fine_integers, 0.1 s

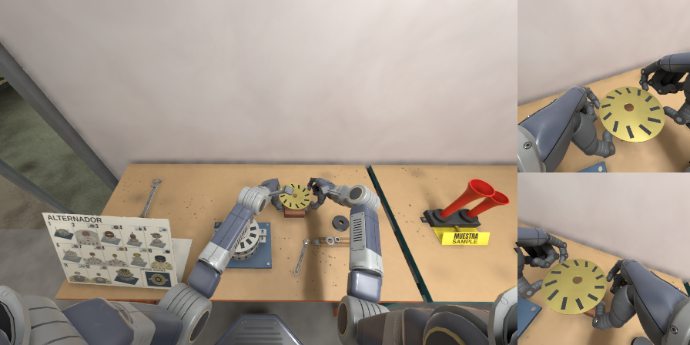R 552 -195 133, 4 43 -90, 100 1 5, 30, tips 15 16 107, 16 78 108, 7 43 74, -10 40 66, -21 39 59. L 551 -85 131, 5 -45 -89, -100 -1 -5, 29, tips 16 -16 107, 16 -78 108, 7 -43 74, -10 -40 66, -22 -39 60. Base. Head 0 50. Camera 111 -1 810, 64 0 -77, 0 -100 0
55218,-19463,13312,-19682,-20122,-4973,2956,1505,1596,10699,1586,7772,10801,655,4333,7396,-959,4037,6592,-2149,3899,5945,55092,-8456,13074,19806,-19845,5152,2946,1558,-1620,10684,1592,-7825,10772,664,-4308,7369,-976,-4033,6585,-2156,-3882,5957,0,0,0,14,8715

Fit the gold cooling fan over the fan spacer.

54180,-17381,16384,-19696,-20252,-5193,2970,1996,1521,10622,1586,7774,10705,656,4335,7407,-960,4040,6605,-2121,3899,5978,53886,-7138,16164,19810,-19882,5401,2856,1858,-1489,10689,1690,-7531,10771,665,-4309,7380,-984,-4070,6525,-2136,-3885,5964,14,-16,-2,9,8710
